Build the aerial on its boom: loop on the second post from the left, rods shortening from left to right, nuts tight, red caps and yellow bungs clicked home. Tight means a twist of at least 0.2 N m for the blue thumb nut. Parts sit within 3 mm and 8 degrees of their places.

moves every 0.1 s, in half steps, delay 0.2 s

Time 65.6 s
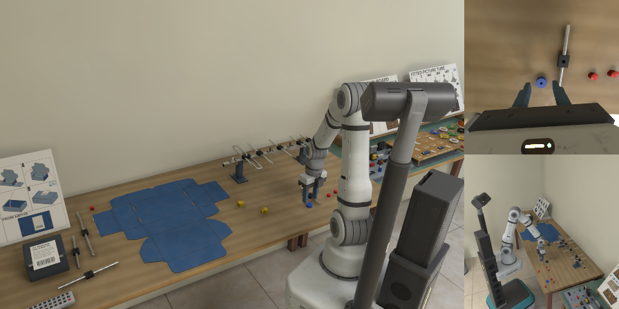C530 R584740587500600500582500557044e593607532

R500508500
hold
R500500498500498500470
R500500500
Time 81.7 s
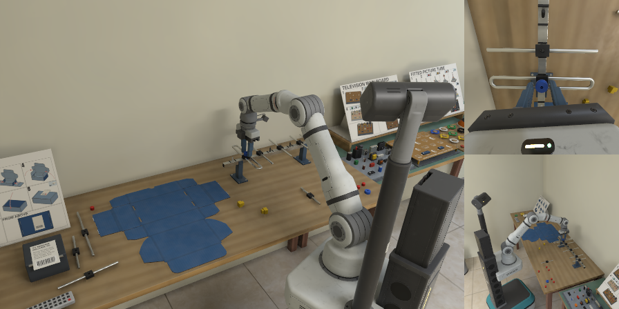C530 R520716641500600500565500424034e564630563

R500500500500382500500
R500500500500382500500
R500500498500382500500
R500500500500382500500
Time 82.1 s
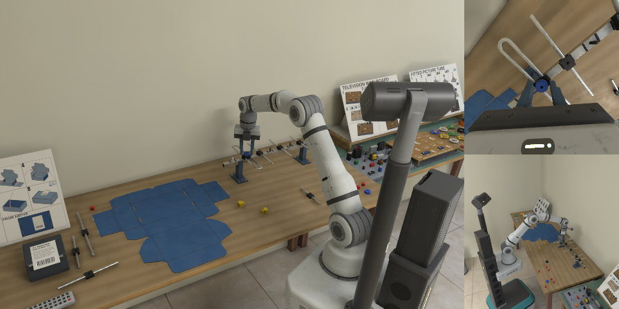C530 R520716641500600500600500497034e564630563

R500500500500382500500
R502498500500382500500
R500500500500382500500
R500500500500382500500
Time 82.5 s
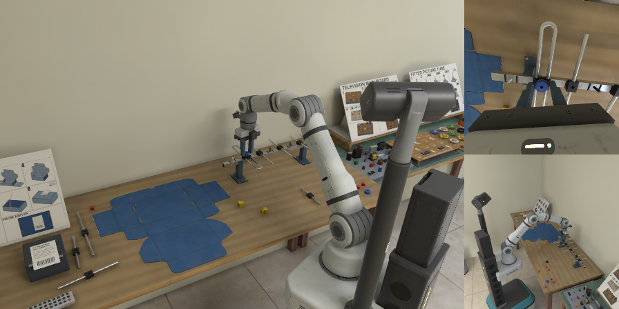C530 R520716641500600500569500572034e564630563

R500500500500382500500
R500498500500382500500
R500498500500382500500
R500500500500382502500
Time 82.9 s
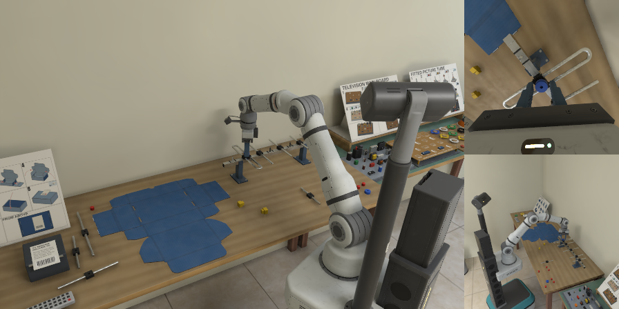C530 R520716641500600500493500600034e564631563

R500500498500382502500
R502500500502382500500
R500498500502382500500
R500500500500382500500
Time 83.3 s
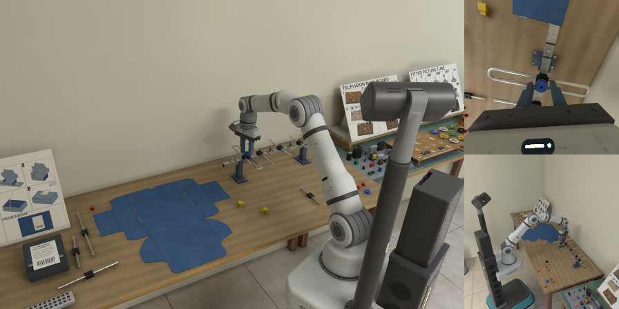C530 R520716641500600499421500562034e564631563

R500500500500390500500
R500500500500430500500
R500498500500472502500
hold
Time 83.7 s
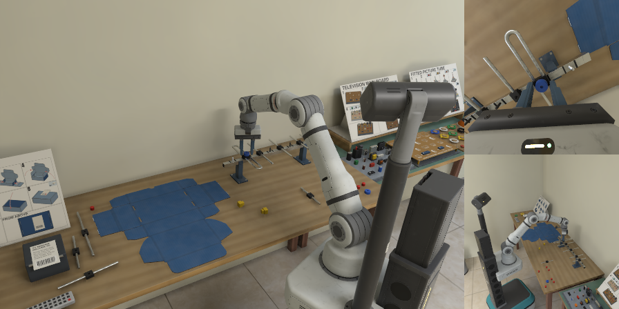C530 R520716641501600500401500485034e564631563

R502500500500500500480
hold
hold
hold
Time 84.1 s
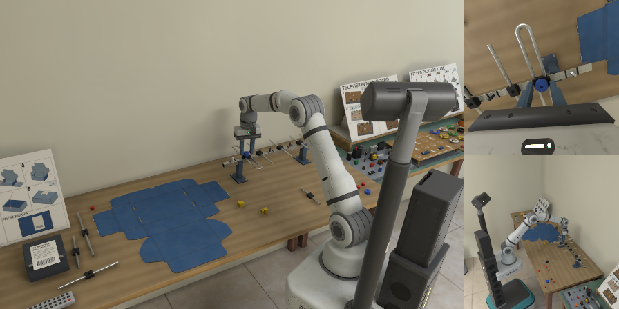C530 R520716641500600500404500472034e564630563

hold
hold
hold
hold
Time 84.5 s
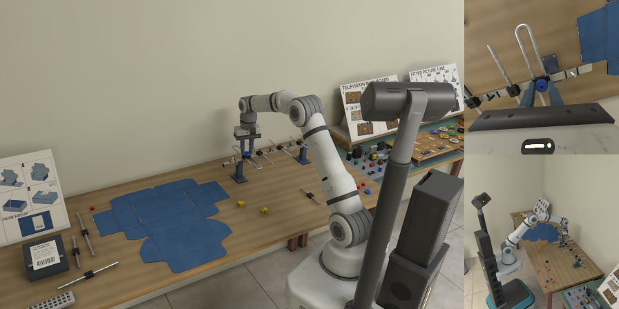C530 R520716641500600500404500472026e564631563

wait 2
R500500500500546500500
R500500500500592500500
R500500500500616500500
R500500500500618500500
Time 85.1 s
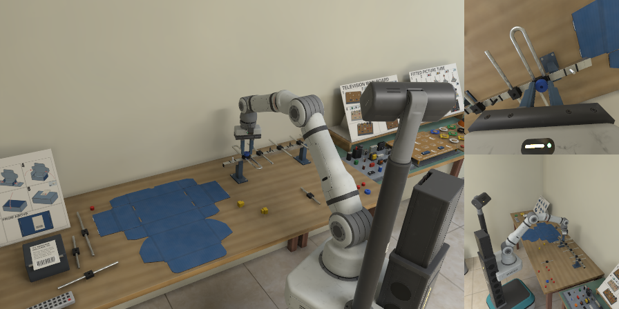C530 R520716641500600500400500493025e564631563

R500500500500618500500
R500500500500618500500
R500500500500618500500
R500500500498618500500
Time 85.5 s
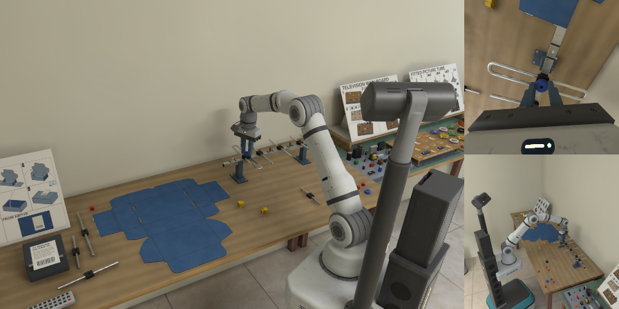C530 R520716641500600500427500569025e564630563

R500500500498618500500
R500500500500618500500
R500500500498618500500
R500500500498618500500
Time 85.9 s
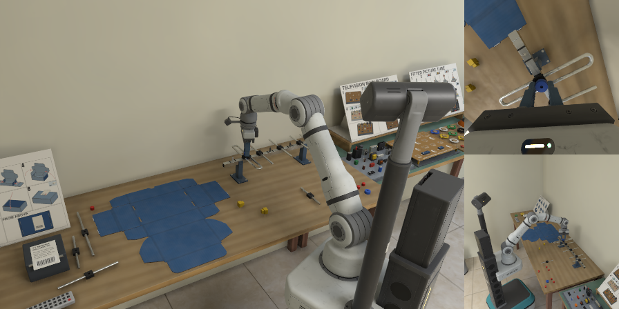C530 R520716641500600500502500600025e564630563

R500500500498618500500
R500500500498618500500
R500500500500618500500
R500500500500618500500
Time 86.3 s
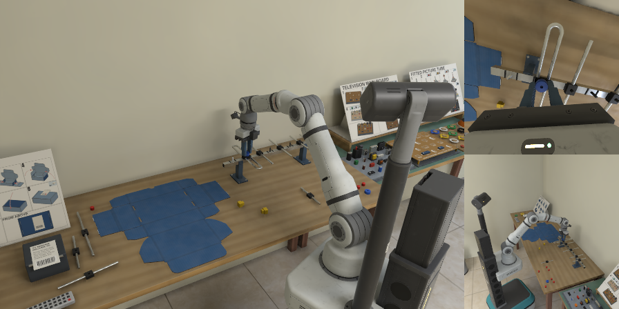C530 R520716641500600500575500566025e564630563

R500500500500618500500
R500500500500618500500
R500500500500618500500
R500500500500618500500
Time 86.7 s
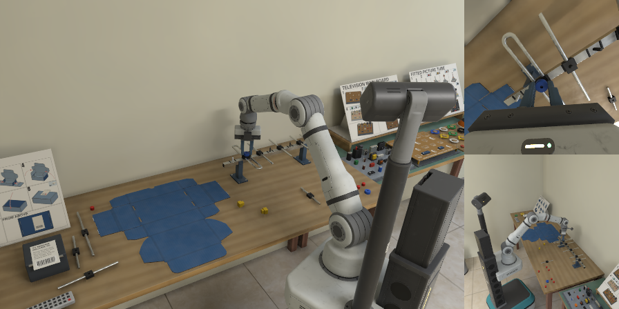C530 R520716641500600500599500488025e564630563

R500500500500618500500
R500500500500618500500
R500500500500618500500
R500500500500618500500
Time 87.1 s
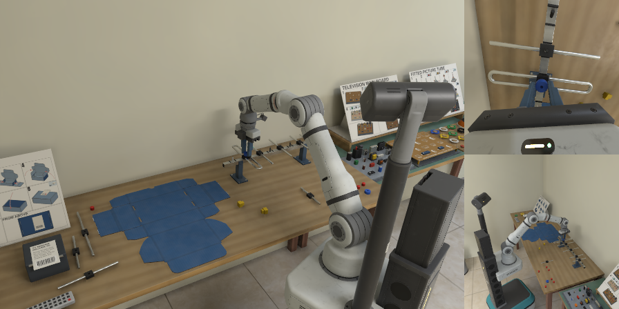C530 R520716641500600500558500419025e564630563

R500500500500618500500
R500500500500618500500
R500500500500618500500
R500500500500610500500
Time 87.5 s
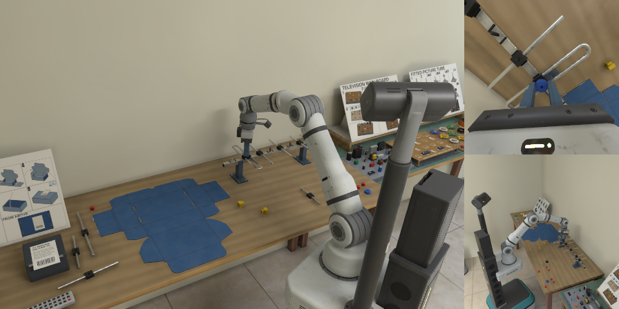C530 R520716641500600500479500402025e564630563

R500500500500572500500
hold
R500500500500506502500
hold
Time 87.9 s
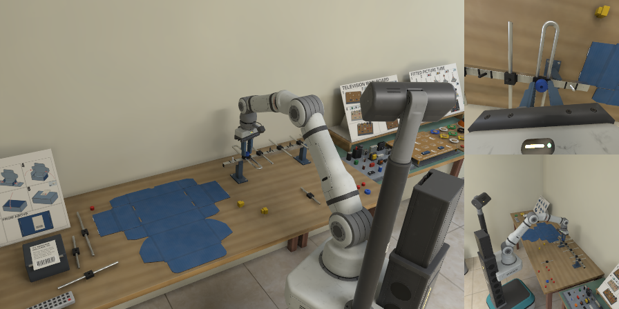C530 R520716641501600500425501433025e564631563

hold
R500500500498500500510
R500500500498500500509
hold
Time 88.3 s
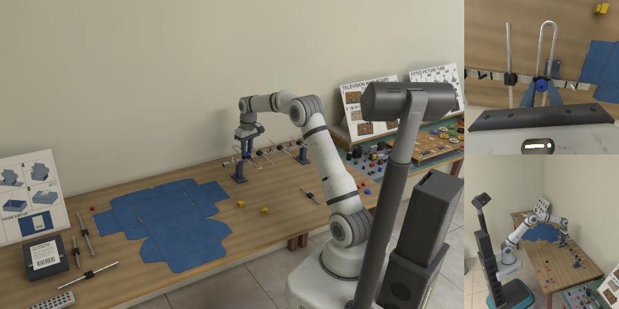C530 R520716641500600500425500434025e564630563

hold
R502498500500492500500
R500498500502452500500
R500498500502410500500
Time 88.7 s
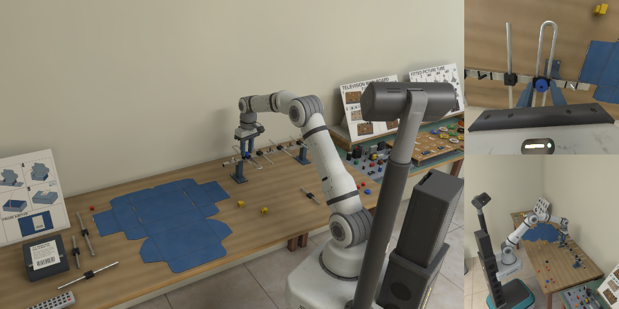C530 R520716641500600500425500434034e564631564

R500500498500388500500
R500500500500384500500
R500500500500382500500
R500500500500382500500
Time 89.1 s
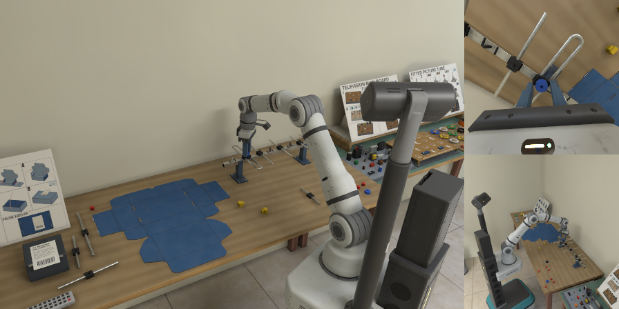C530 R520716641501600500477500403034e564630563

R500500498500382500500
R500500500500382500500
R502498500500382500500
R502500500500382500500
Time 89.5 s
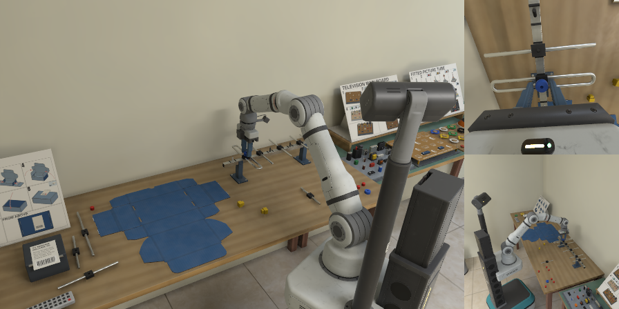C530 R520716641500600500557500418034e564630563

R500500500500382500500
R500498500500382500500
R500498500500382500500
R500500500500382500500
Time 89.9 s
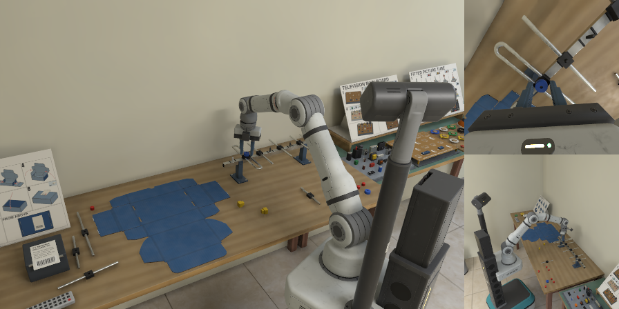C530 R520716641500600501599500487034e564630563

R500500498500382500500
R500500500500382500500
R500500500500382500500
R500500500500382500500
